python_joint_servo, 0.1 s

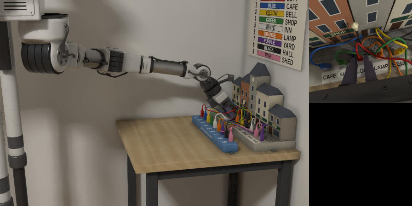R joints -61 80 95 58 -85 -43 1, 930 343 54, 61 1 -79, 3 -100 1, 16. Torso joints 683. Base. Camera 317 -1146 517, 19 95 -25, 98 -19 0
arm.servo_j([-1.066, 1.388, 1.656, 1.009, -1.486, -0.749, 0.022])
arm.gripper.move(0.016)
torso.move(0.683)
base.move(0.000, 0.000, 0.000)

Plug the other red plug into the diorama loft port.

arm.servo_j([-1.065, 1.390, 1.657, 1.008, -1.485, -0.753, 0.021])
arm.gripper.move(0.021)
